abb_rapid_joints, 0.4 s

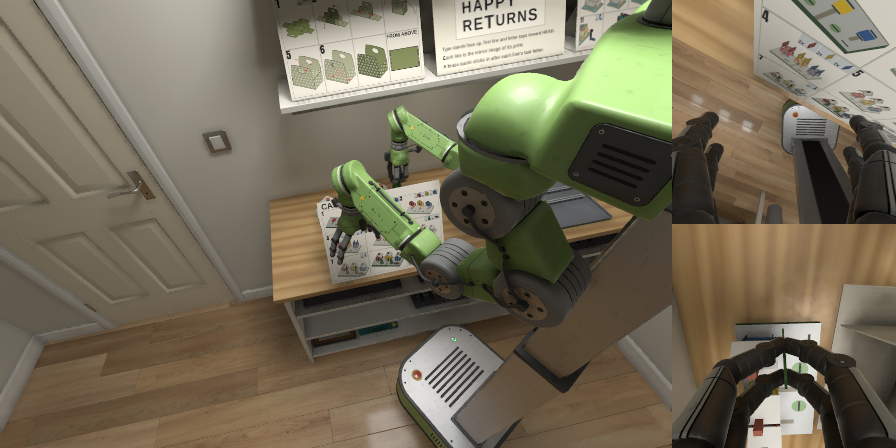R joints -6 23 22 59 132 133 -20, 588 -142 160, -2 2 -100, -92 39 3, 0, tips 19 -3 146, 18 4 145, -18 4 145, -18 -3 145. L joints 4 -43 85 69 56 -143 142, 404 219 219, 0 0 -100, 0 -100 0, 126, tips 18 74 147, 18 -74 147, -18 -74 147, -18 74 147. Torso joints 838. Base. Camera -67 562 932, 59 -35 -73, -60 -79 -10
T_ROB_R: MoveAbsJ [-5.8,22.7,22.3,58.9,132.2,132.8,-19.9], vmax, fine, tool0;
T_ROB_R: g_MoveTo 0.0;
T_ROB_R: Set_thumb [19.1,-3.2,145.9];
T_ROB_R: Set_index [18.4,4.4,145.5];
T_ROB_R: Set_middle [-18.4,3.7,145.4];
T_ROB_R: Set_ring [-18.4,-2.8,145.0];
T_ROB_L: MoveAbsJ [3.9,-43.0,84.6,68.7,55.9,-142.6,142.0], vmax, fine, tool0;
T_ROB_L: g_MoveTo 126.1;
T_ROB_L: Set_thumb [18.4,74.0,146.6];
T_ROB_L: Set_index [18.4,-74.1,146.5];
T_ROB_L: Set_middle [-18.4,-74.1,146.5];
T_ROB_L: Set_ring [-18.4,74.1,146.5];
Set_torso [837.6];
Set_base [0.0,0.0,0.0];

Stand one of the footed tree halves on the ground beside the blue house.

T_ROB_R: MoveAbsJ [5.5,18.1,24.2,61.1,133.2,132.2,-29.8], vmax, fine, tool0;
T_ROB_R: Set_thumb [18.1,5.9,141.8];
T_ROB_R: Set_index [18.4,-7.9,139.4];
T_ROB_R: Set_middle [-18.4,-7.3,140.4];
T_ROB_R: Set_ring [-18.4,7.2,140.0];
T_ROB_L: MoveAbsJ [3.8,-43.0,84.5,68.8,55.9,-142.6,142.0], vmax, fine, tool0;
Set_base [-0.1,0.0,0.0];
